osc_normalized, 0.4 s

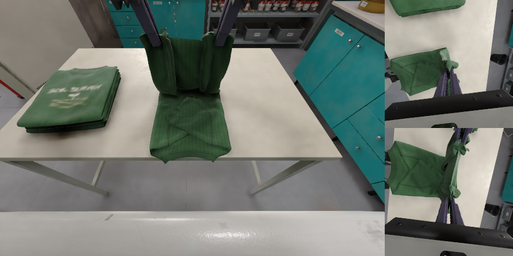R 567 -77 1052, 32 14 -94, 94 3 33, 8. L 566 101 1052, 32 -14 -94, 95 3 32, 8. Base. Head 0 55. Camera 142 0 1224, 57 0 -82, 0 -100 0

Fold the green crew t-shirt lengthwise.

[0.123, 0.005, 0.221, 0.001, -0.104, -0.004, 0.89, 0.118, 0.007, 0.221, -0.002, -0.107, -0.003, 0.89, 0.000, 0.000, 0.000, 0.000, 0.000]
